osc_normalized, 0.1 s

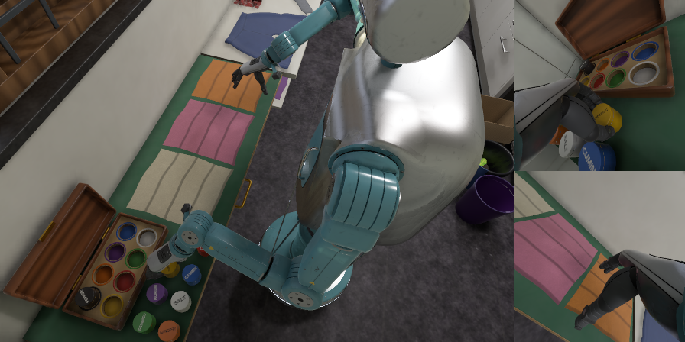R 400 -321 903, 0 0 -100, 100 0 0, 96, tips 15 -12 123, 21 106 124, 4 106 125. L 431 350 822, 0 0 -100, -71 -71 0, 41, tips 15 -18 124, 21 -74 125, 4 -73 125. Base. Camera 162 506 1696, 12 -52 -85, -96 -29 4

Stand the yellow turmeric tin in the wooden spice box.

[0.000, 0.000, 0.000, 0.000, 0.000, 0.000, -1.00, 0.000, 0.000, 0.000, 0.000, 0.000, 0.000, 0.000, 0.000, 0.000, 0.000, 0.003, 0.072, 0.000, 0.000, 0.000, 0.46, 0.000, 0.000, 0.000, 0.000, 0.000, 0.000, 0.000, 0.000, 0.000, 0.000, 0.000, 0.000]
